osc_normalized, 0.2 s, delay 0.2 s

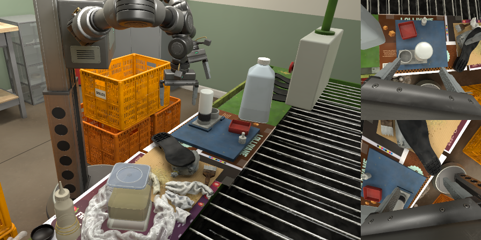R 410 -391 987, 0 0 -100, -100 -7 0, 110. L 517 -211 1018, 27 -37 -89, -81 -59 0, 100. Base. Camera 292 -1412 1438, 11 88 -46, 99 -10 5

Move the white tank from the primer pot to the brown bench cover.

[0.001, 0.000, -0.003, -0.001, 0.001, -0.658, -1.00, 0.045, -0.075, -0.113, -0.048, -0.027, -0.042, -0.82, 0.000, 0.000, 0.000]
